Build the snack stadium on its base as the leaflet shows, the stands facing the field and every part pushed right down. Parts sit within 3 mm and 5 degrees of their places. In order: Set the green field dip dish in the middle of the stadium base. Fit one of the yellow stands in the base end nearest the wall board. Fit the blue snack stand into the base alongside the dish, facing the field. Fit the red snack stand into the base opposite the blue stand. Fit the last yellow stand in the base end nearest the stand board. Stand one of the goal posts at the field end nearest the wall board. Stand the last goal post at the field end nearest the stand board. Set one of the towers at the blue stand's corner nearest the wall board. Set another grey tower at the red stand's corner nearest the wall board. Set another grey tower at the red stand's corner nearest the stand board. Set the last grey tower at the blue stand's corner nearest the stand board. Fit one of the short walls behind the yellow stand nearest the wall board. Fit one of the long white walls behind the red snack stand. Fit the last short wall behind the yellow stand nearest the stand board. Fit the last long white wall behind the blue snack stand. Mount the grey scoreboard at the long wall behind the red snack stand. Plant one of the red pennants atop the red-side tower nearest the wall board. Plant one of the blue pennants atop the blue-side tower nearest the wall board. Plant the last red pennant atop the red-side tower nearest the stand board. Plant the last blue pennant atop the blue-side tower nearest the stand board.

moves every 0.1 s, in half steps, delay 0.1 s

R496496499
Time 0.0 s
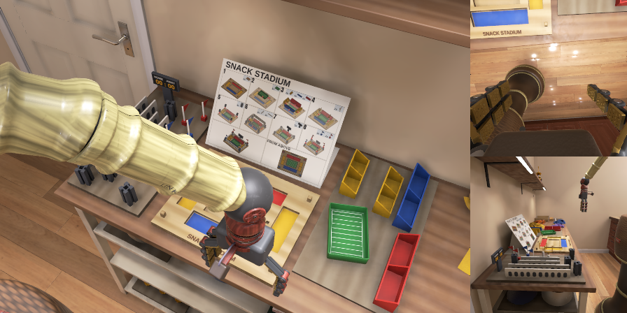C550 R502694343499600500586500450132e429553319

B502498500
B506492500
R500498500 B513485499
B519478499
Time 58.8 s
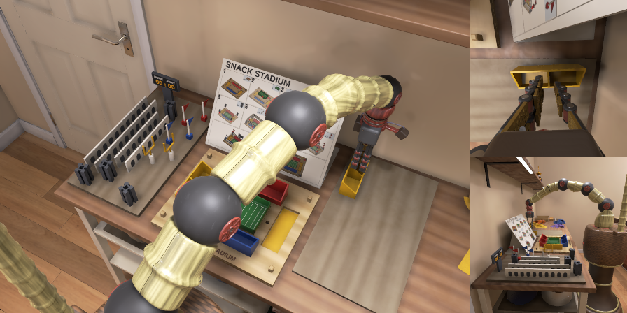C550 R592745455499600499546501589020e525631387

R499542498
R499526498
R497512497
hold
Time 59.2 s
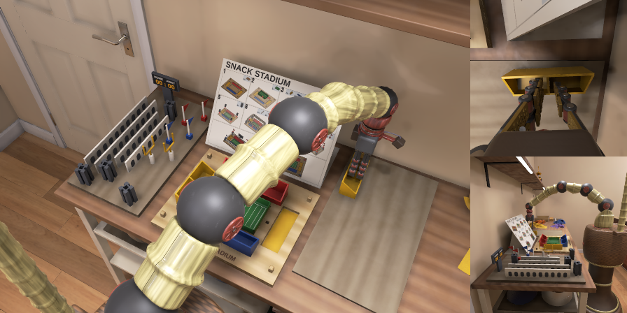C550 R592752455499600499546501589020e526635388

R496498499
hold
R498498499500500500480
hold
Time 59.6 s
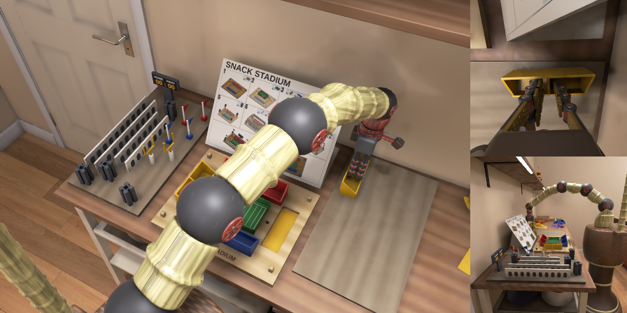C550 R592753455499600499546501589020e526635388

hold
hold
hold
R497496497
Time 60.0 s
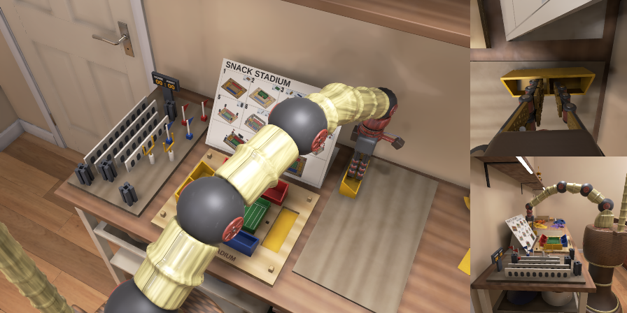C550 R592753456499600499546501589013e526635388

hold
hold
hold
hold
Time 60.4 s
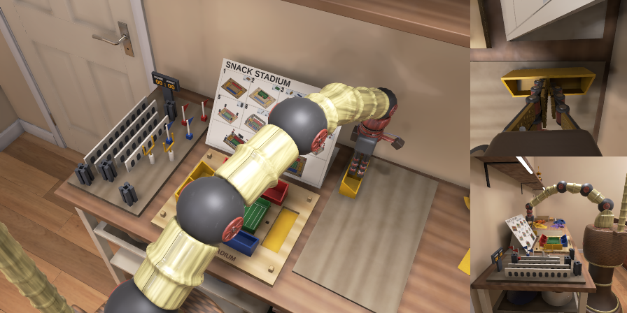C550 R592753455499600499546501589003e526635388

hold
hold
R497476495500502500500
R497456491500506500500
R495450475501518498500
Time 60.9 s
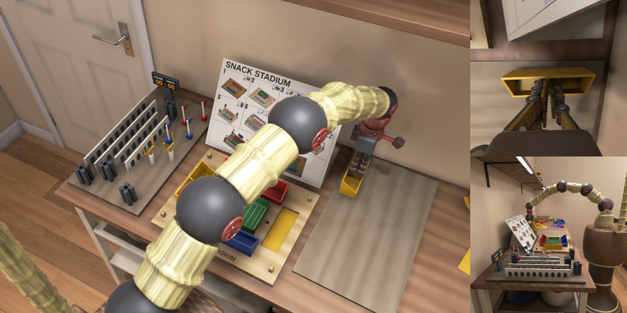C550 R592750455500600499547501588003e525634388

R492460458500532500500
R490468436500550500500
R490474417500564500500
R489482400499576502500
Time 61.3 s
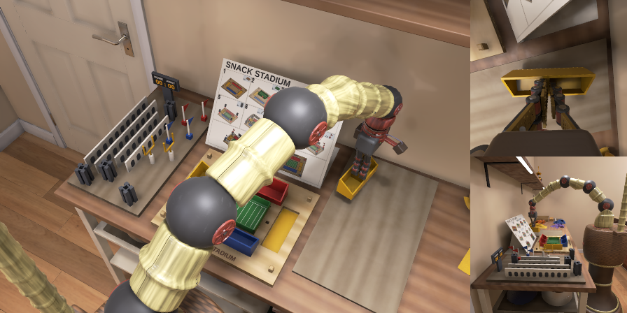C550 R590743445500600500571500571003e523623382

R489486392499584502500
R488490390499588502500
R484492388498588501500
R477494390498588501500
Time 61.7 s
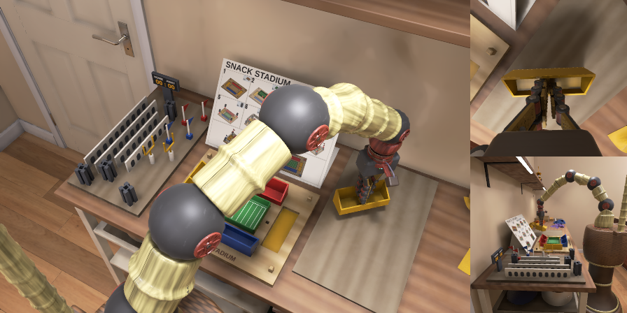C550 R587741418500600501600500507003e519609366

R470496393498588499500
R453498400498590499500
R435500413498590501500
R414502440499588502500
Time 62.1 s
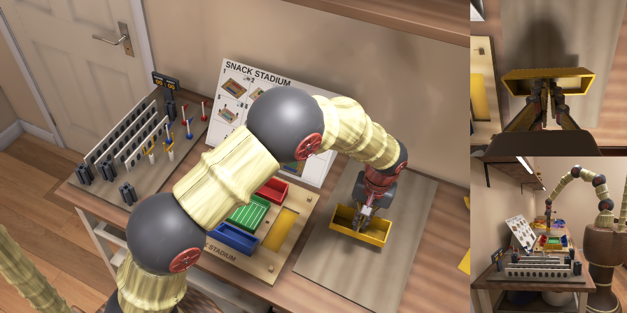C550 R577741397500600500582500443003e512599354

R397502468499588502500
R390504498498588501500
R389504520499588502500
R393506536499588502500
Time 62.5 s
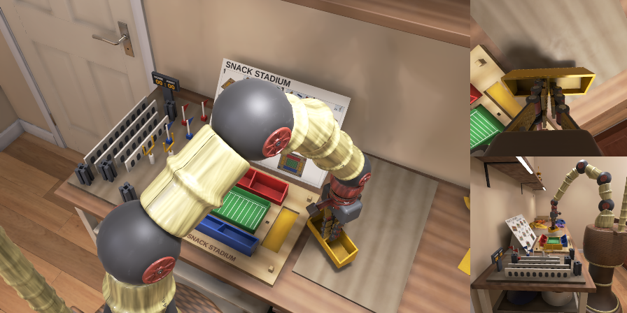C550 R555742396501600500530499405003e500593353

R397506544501588502500
R406506547501582502500
R419508544501572502500
R439510536501556502500
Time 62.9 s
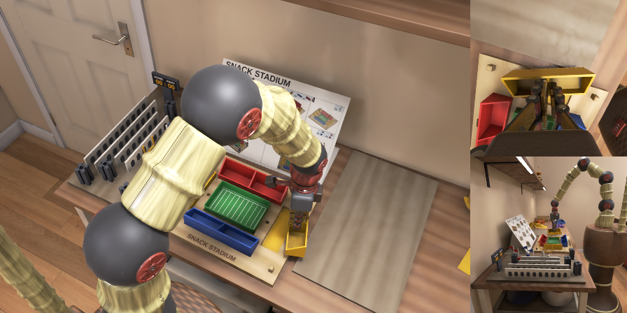C550 R535745405501600499470499404003e492592358

R456510526502542501500
R476510516502524501500
R490508505502512501500
R498502501
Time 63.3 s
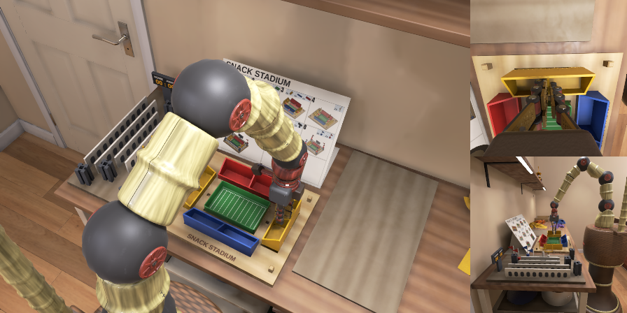C550 R529747410500600499452499412003e490593361

hold
hold
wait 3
R502498499
hold
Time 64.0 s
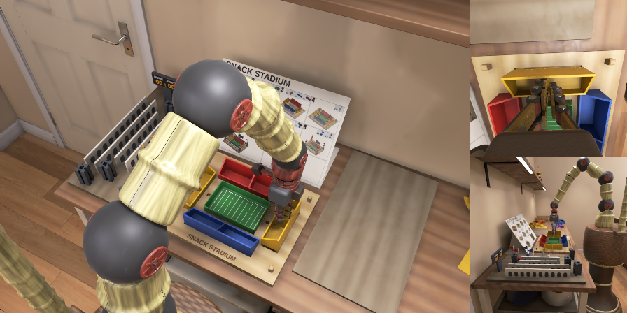C550 R529748410500600499451499413003e490593361

hold
hold
R499498496
R499500496
R499504498
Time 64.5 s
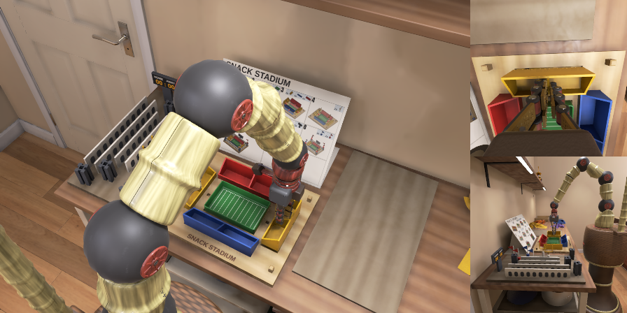C550 R529748410500600499451499413003e490594361

R499506498
R499506498
R501506498
R501506498
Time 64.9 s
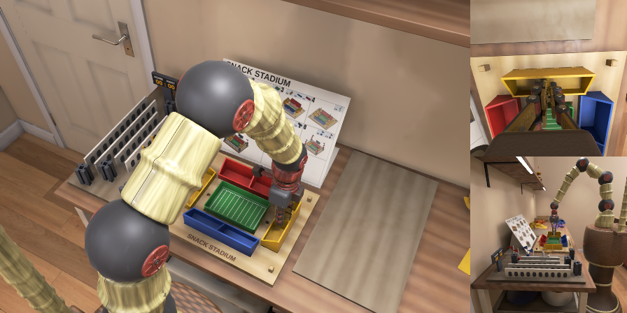C550 R529750410500600499451499413003e491595362

R499506498
R499506498
R499506498
R501506498
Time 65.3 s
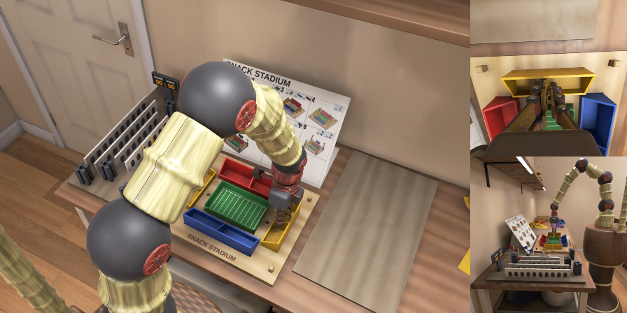C550 R529752410500600499451499413003e492596363

R501506498
R501508498
R501498498
hold
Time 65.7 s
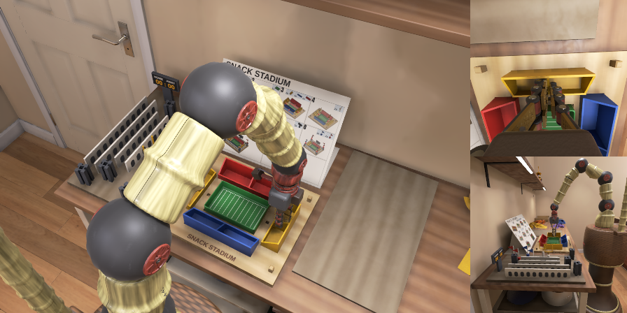C550 R529752410500600500451500413003e492596363

hold
hold
hold
hold
R499498498500500500510
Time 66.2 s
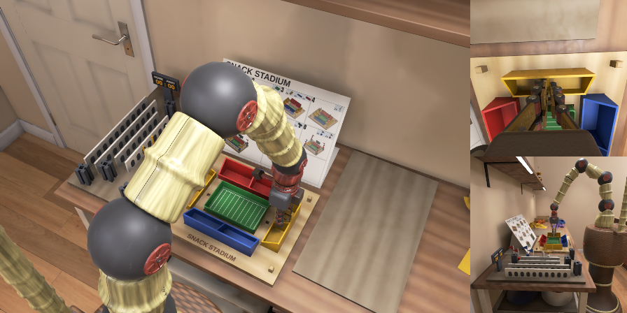C550 R529752410500600500451500413003e492596363

R499498498500500500509
hold
hold
hold
hold
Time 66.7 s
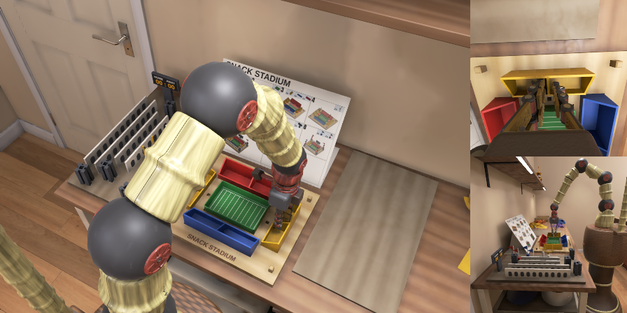C550 R529752410500600499451499413015e492596363

hold
R499488498
R499476498
R499464498
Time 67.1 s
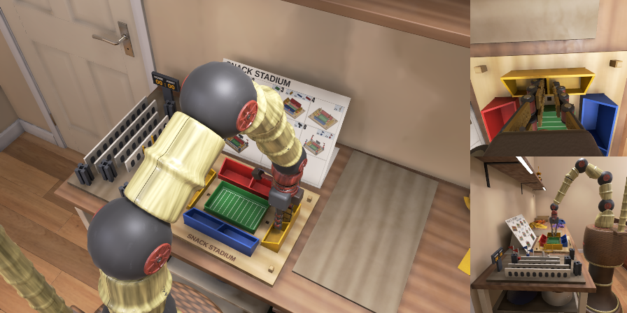C550 R529751410500600499451500413015e491595362

R501458498
R501458498500498500500
R498460499500496500507
R494462506500488500500
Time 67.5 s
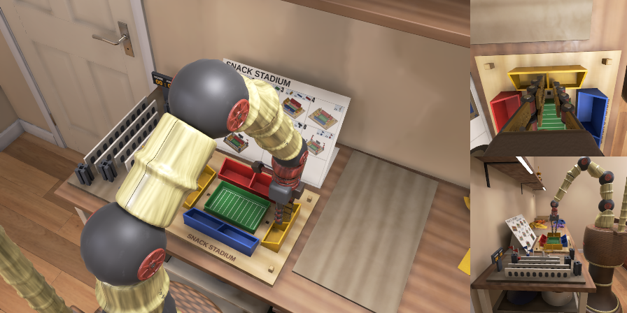C550 R529743410500600500452500413015e488590358

R489466515499478502500
R483470528499464502500
R476474539500450500500
R469476547500436500500
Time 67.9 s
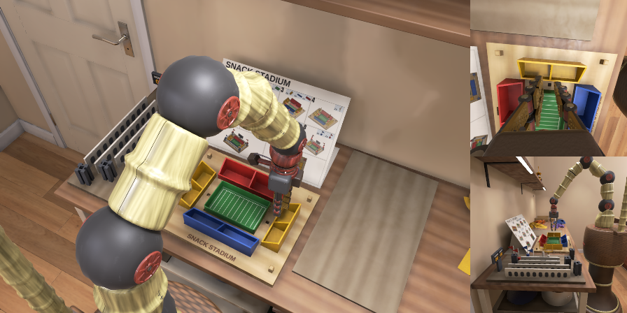C550 R526737413500600500466500406022e485589358

R465476552500428500500
R464476556500424500500
R463478558502424501500
R464480556501424502500
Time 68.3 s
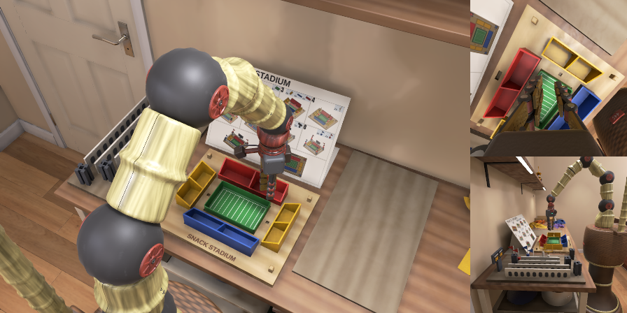C550 R518732427501600499525499403022e481589363

R466482556499424502500
R467482553500426500500
R468482549502432501500
R474482538502446501500
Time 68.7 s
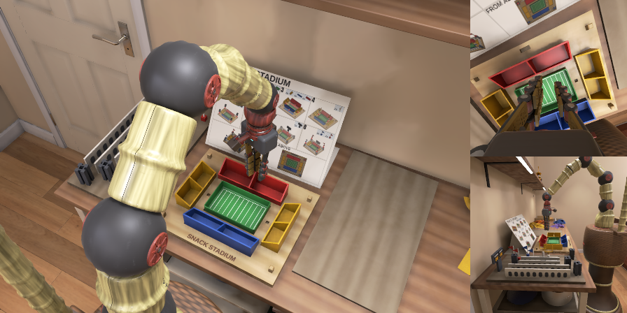C550 R511729440501600499573499431022e478590368

R481484528501460502500
R491486516502474501500
R496490507500488500500
R498494499500496500500
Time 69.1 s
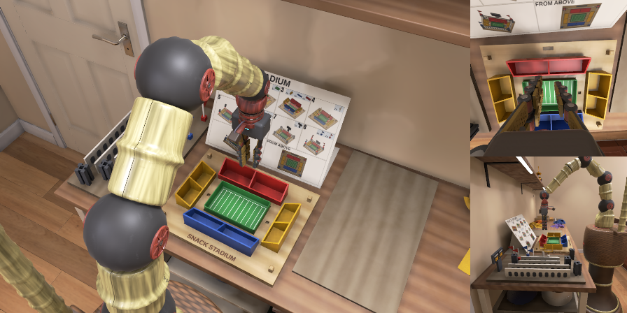C550 R508726445500600500588500452022e477590369

hold
R501496498
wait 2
B500503500
B500510500
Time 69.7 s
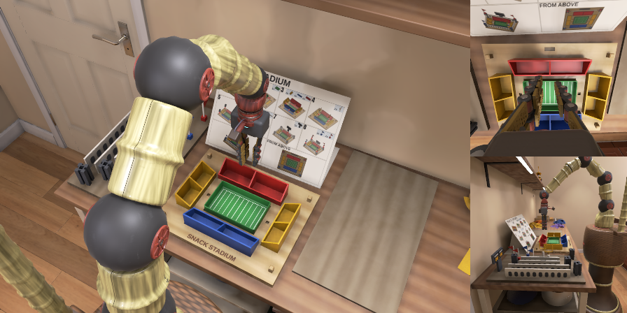C550 R507726446500600499589499454022e476590370

B499520500
B499530500
R494498500500500500500 B499539500
B499546500
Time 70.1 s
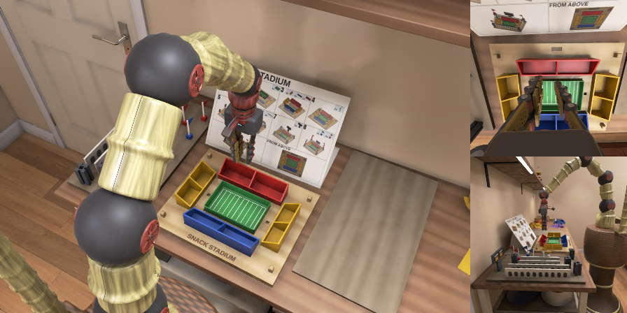C550 R501726449500600500589500454022e470590374

B499552500
R499496498 B499557500
B498559500
B498559500
